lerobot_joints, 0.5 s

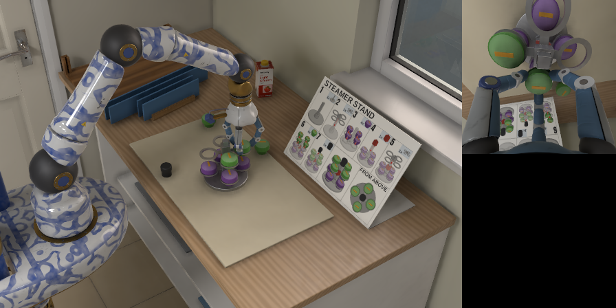R joints -3 33 -12 88 8 58 -56, 574 -49 120, 3 0 -100, 71 71 2, 40, tips 0 -28 146, 24 14 146, -25 14 146. Torso joints 509. Camera -224 -1160 1192, 44 64 -63, 82 -57 0
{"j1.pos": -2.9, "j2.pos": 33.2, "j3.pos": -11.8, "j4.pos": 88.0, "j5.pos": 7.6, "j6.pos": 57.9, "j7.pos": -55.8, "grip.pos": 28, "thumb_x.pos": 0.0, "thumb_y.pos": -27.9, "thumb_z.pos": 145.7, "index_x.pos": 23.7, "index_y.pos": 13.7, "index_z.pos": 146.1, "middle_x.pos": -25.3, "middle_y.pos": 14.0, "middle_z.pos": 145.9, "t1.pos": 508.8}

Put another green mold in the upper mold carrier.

{"j1.pos": -2.9, "j2.pos": 33.0, "j3.pos": -11.8, "j4.pos": 87.8, "j5.pos": 7.6, "j6.pos": 58.3, "j7.pos": -55.7, "grip.pos": 35, "thumb_x.pos": 0.0, "thumb_y.pos": -33.1, "thumb_z.pos": 146.0, "index_x.pos": 27.8, "index_y.pos": 16.2, "index_z.pos": 146.3, "middle_x.pos": -29.8, "middle_y.pos": 16.1, "middle_z.pos": 146.2, "t1.pos": 508.8}
